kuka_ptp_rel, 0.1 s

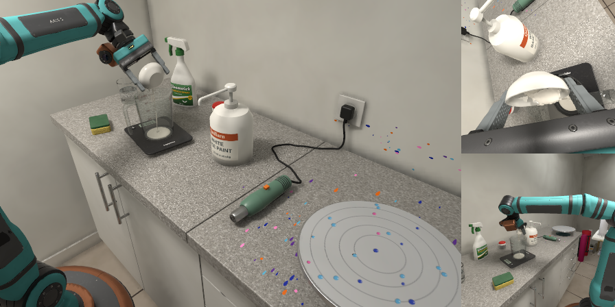R joints -23 -8 100 -40 90 -52, 580 66 220, 23 -60 -77, -92 11 -36, 83. Camera 81 -810 575, 57 62 -54, 72 -69 -2

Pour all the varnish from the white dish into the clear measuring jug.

PTP_REL {A1 -1.34, A2 0.17, A3 0.86, A4 -3.47, A5 0.67, A6 -0.42}
GRIP(73.3)
